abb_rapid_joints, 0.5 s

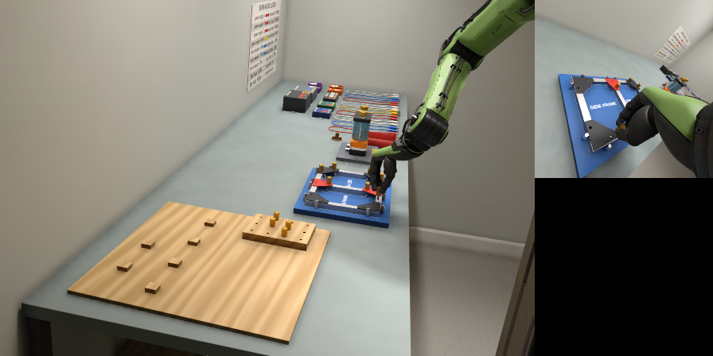R joints -46 42 115 -91 134, 120 -449 82, -2 -5 -100, -33 -94 6, 3, tips 15 38 124, 24 57 126, 6 54 124, -10 43 55. Torso joints 923. Base. Camera 1280 227 592, -69 -63 -36, -70 72 7
MoveAbsJ [-46.4,41.9,114.7,-90.6,134.5], vmax, fine, tool0;
g_MoveTo 2.7;
Set_thumb [14.5,37.7,124.0];
Set_index [23.8,56.5,125.9];
Set_middle [5.7,54.2,124.4];
Set_ring [-10.0,43.4,55.4];
Set_torso [922.6];
Set_base [0.0,0.0,0.0];

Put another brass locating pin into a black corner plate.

MoveAbsJ [-44.7,40.3,113.6,-91.9,136.3], vmax, fine, tool0;
g_MoveTo 0.0;
Set_thumb [16.8,50.9,119.3];
Set_index [21.4,46.4,122.0];
Set_middle [5.5,49.4,121.8];
Set_ring [-9.9,43.4,55.3];
